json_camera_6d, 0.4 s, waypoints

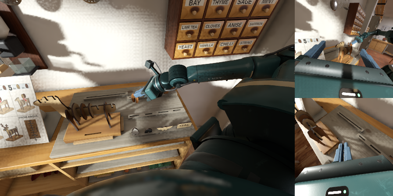R -44 -18 558, -71 27 65, 37 -65 67, 5. L -489 69 305, 69 -57 45, 72 47 -50, 110. Base. Head -40 44. Camera 540, 0 -72 -69
{"right": {"position": [-0.044, -0.018, 0.558], "rotation": [-0.602, -0.713, -0.358, 0.370, -0.647, 0.666], "gripper": 0.005}, "left": {"position": [-0.489, 0.069, 0.305], "rotation": [-0.075, -0.671, -0.737, 0.724, 0.472, -0.503], "gripper": 0.110}, "base": [0.000, 0.000, 0.000], "head": [-0.694, 0.761]}

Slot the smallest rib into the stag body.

{"right": {"position": [-0.133, -0.043, 0.491], "rotation": [-0.411, -0.897, -0.165, 0.775, -0.439, 0.456], "gripper": 0.000}, "left": {"position": [-0.490, 0.070, 0.305], "rotation": [-0.075, -0.671, -0.737, 0.724, 0.472, -0.503], "gripper": 0.110}, "base": [0.000, 0.000, 0.000], "head": [-0.693, 0.761]}
